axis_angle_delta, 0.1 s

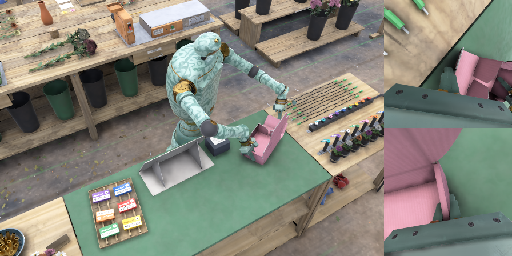R 552 -200 25, 52 0 -86, -9 -99 -5, 9. L 579 158 40, 23 -44 -87, 1 -89 46, 0. Base. Camera 855 -1460 1632, -35 59 -73, 87 50 -1

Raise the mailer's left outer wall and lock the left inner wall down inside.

right position: 0.1 0.6 -0.1; rotation: 0.90 -0.07 0.42 1.3; gripper: 0.0
left position: -0.4 -2.9 -1.1; rotation: 0.20 -0.27 -0.94 3.7
base: 0.0 0.0 0.0
